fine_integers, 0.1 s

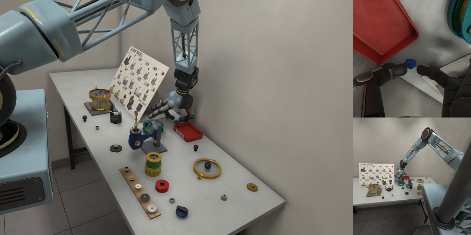R 724 461 16, 7 26 -96, -85 53 8, 19, tips 0 -22 158, 30 125 157, 0 20 160, -30 125 157. Camera 199 -487 603, 43 77 -47, 90 -43 11
72432,46083,1573,-14137,25746,2921,1891,0,-2235,15800,3034,12450,15679,0,1986,16024,-3034,12470,15704

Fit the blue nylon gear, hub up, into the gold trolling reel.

72438,46048,1602,-14133,25738,2921,1357,0,-1835,15800,3034,12417,15713,0,1586,16024,-3034,12469,15717
